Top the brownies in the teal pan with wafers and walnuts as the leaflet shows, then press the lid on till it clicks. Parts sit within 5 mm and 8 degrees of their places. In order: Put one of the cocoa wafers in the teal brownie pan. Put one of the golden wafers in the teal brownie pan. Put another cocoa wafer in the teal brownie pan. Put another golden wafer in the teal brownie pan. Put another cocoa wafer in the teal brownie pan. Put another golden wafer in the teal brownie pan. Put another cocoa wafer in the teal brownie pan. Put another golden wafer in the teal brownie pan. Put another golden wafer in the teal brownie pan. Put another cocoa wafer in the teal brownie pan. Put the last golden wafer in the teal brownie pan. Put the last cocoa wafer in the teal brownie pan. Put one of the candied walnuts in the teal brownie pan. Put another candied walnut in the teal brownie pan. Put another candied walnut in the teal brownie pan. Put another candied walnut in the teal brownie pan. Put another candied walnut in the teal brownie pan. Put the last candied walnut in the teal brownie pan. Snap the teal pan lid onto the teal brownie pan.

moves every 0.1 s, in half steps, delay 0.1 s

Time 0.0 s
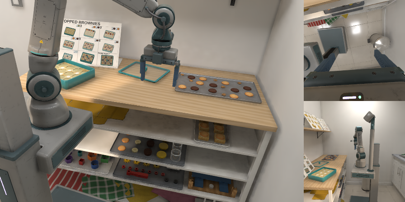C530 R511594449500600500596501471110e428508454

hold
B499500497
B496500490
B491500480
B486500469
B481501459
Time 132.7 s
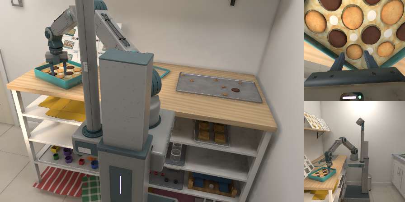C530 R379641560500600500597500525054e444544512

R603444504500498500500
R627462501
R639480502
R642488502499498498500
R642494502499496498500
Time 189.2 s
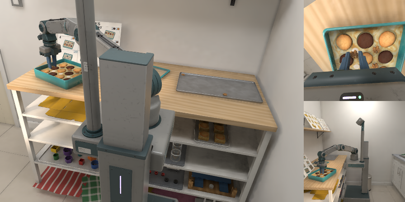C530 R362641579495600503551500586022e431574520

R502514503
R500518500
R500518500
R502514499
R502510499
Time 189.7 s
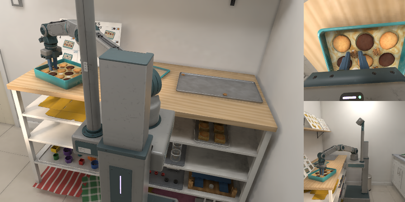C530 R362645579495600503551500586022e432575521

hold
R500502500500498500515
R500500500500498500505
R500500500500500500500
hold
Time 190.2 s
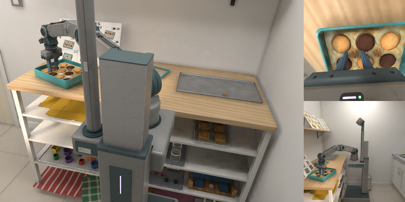C530 R362646579495600503550500586027e432575521

hold
hold
R500476500
R506452499
R532434496500502500500
R564434491500504500510
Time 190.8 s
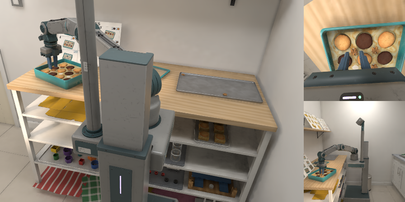C530 R364638579495600503551500586027e434569520

R600446489500506500500
R625464485499508498500
R639482481499508498500e583386472
R640490480497510499500e579404469
R641494482497510499500
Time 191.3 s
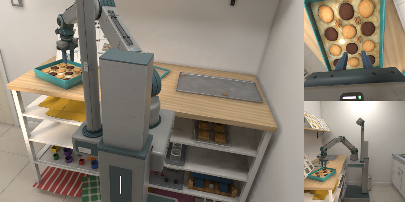C530 R395630575495600504557500582037e453539514

R642498484499510498500
R641500482499510498500
R639498481498510497500
R639498481498510497500
R640500483499510498500
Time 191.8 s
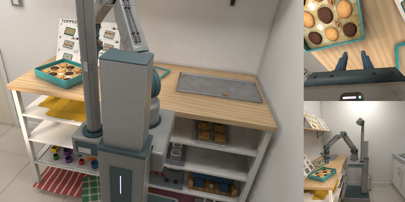C530 R430630571496600503564500577037e472524507

R641500482499512498500
R641498482497512499500
R640498483497510499500
R640500483499510498500
R640500483499510498500
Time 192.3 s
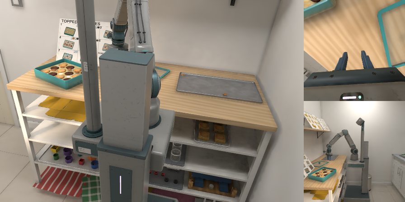C530 R462630567497600503570500571037e485518501

R640500483499510498500
R641500482499510498500
R640500480499510498500
R639498481499512498500
R640498483499512498500
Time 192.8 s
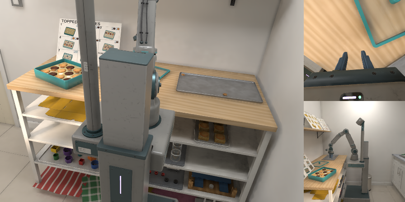C530 R498630562497600503576500565037e497514496

R640500483499510498500
R641502482499510498500e535506505
R640500483499510498500
R639500481499510498500
R640500480499512498500
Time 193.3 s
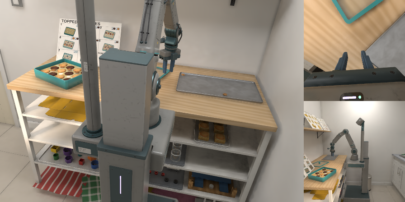C530 R533630558498600502582500557037e508514495

R641502482499512498500
R640500483499510498500
R639502481499510498500
R639506481497510499500
R639510481499510498500
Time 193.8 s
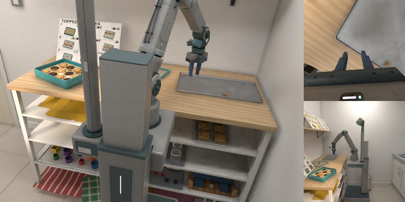C530 R572630552499600501588501548037e525521500

R637518482499510498500
R636524480499512498500
R626538484499510498500
R614550486499508498500
R583562488499506498500
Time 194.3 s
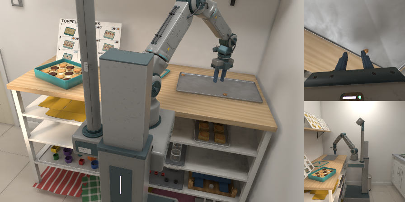C530 R602637549499600500591501541037e541531505

R555566492501506497500
R526558497e527536519
R511544499e513524515
R503524501500500500500
hold
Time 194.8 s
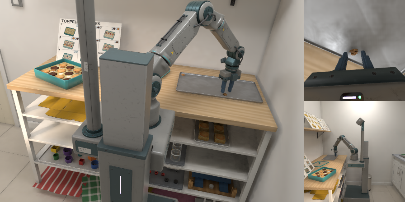C530 R613651547500600500592500538037e552543510

hold
hold
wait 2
R497508502500496500500
R495516503502492499500
R496516500
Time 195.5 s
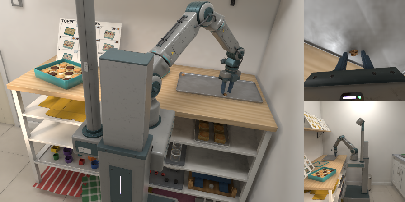C530 R612652548500600500592500540037e552543510

R499510498
hold
hold
R500500500500500500484
hold
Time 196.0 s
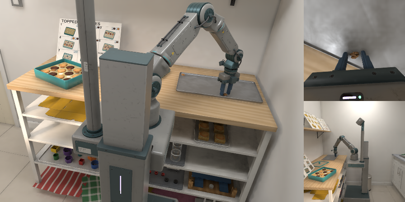C530 R612654548500600501591500542037e553544510

hold
hold
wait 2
R498478501
R494454501
R476428502500502500500
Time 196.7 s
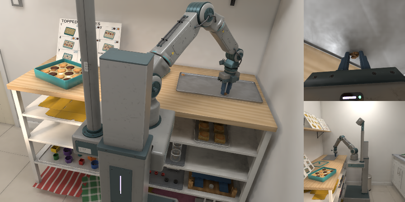C530 R612651548500600500591500542026e552543510

R450418505498506501500
R416422511500510500500
R388438513500512500500
R372456513498514501500
R365470514498516501500
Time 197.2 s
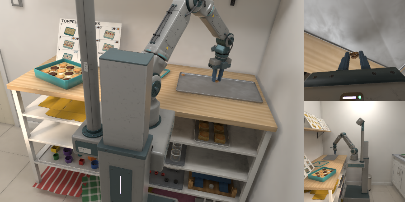C530 R590633550501600501594499534026e533526504

R364482515498516501500
R362488516501516502500
R362494516501516502500
R361498514499516503500
R361498514498516501500
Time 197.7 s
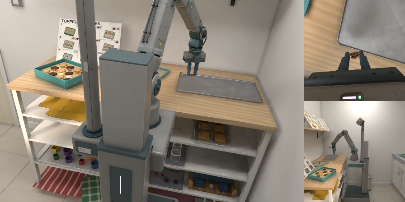C530 R555630554500600500598500520026e515517498

R361498514500516500500
R363498513500516500500
R363500513501516502500
R362500516499516503500
R362500516501516502500
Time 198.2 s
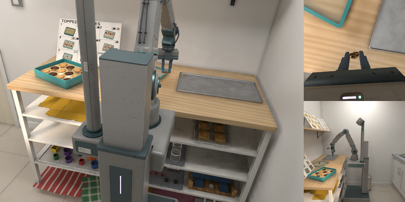C530 R523630557500600500600500507026e503514495

R361500514500518500500
R363500513500518500500
R363500513499516503500
R361500514499516503500
R361498514501516502500e443510509
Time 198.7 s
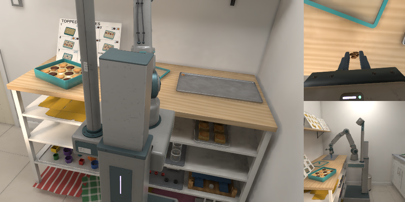C530 R485630561500600500600500491026e489514495

R361500514500516500500
R363500513500516500500
R364500515501516502500
R363500513501516502500
R363500513501518502500
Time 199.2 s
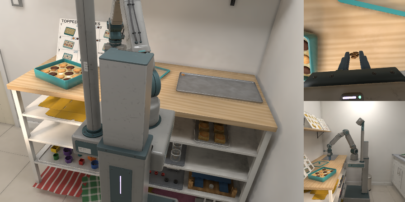C530 R453630564500600500597500478026e477517498

R363500513500518500500
R363500513501516502500
R361502514501516502500
R363502513501516502500
R363504513500516500500
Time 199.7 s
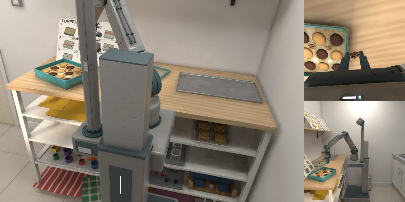C530 R418630567500600500593500463026e460526503

R365506512501516502500
R370512514501514502500
R381516512501514502500
R398524512501510502500
R419530507501508502500
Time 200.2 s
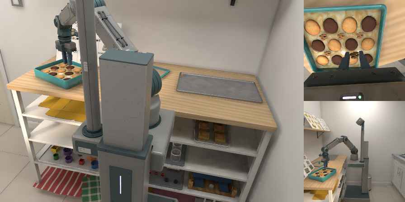C530 R383633571500600500587500451026e438547509

R450534505
R476532502
R492520502
R498508501
hold
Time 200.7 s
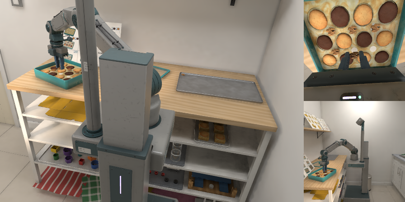C530 R376639571500600500586500449026e434555511

hold
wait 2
R503512501
R504526500
R502532499
R502526499
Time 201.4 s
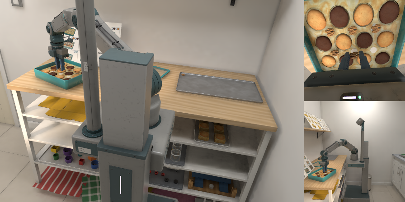C530 R376642572500600500586500449026e433556511

R500518500
R500512500
R500506500
R502502499500500500515
R502498499500500500505
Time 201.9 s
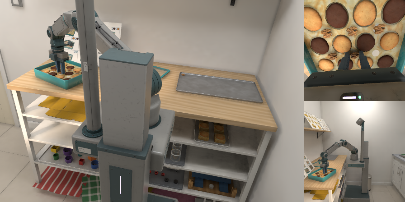C530 R376646572500600500586500449026e433557512

R500498500
hold
hold
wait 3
R500478500
R505456502
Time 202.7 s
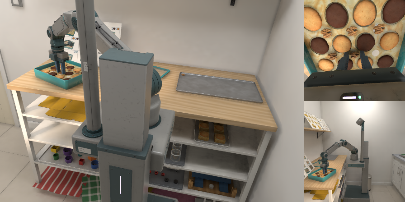C530 R376646571500600500586500449031e433557512

R528436505
R559436510
R594448520498504501500
R618466525497510499503
R632482526499516498500
